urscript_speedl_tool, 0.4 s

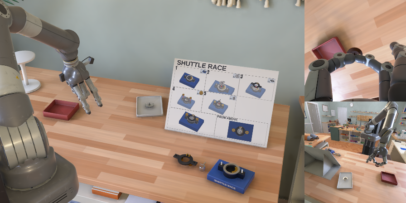R -338 891 1465, 5 98 17, 66 10 -74, 0, tips 0 -12 158, 30 95 176, 0 7 160, -30 95 176. Base. Camera 1013, -2 54 84, 100 3 0

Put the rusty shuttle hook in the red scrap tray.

speedl(in_tool([-0.063, -0.187, 0.083, -0.27, -0.26, 0.55]), a=5)
rq_move(255)
set_thumb([0.000, 0.000, 0.000])
set_index([0.000, 0.000, 0.000])
set_middle([0.000, 0.000, 0.000])
set_ring([0.000, 0.000, 0.000])
set_base([0.000, 0.000, 0.000])
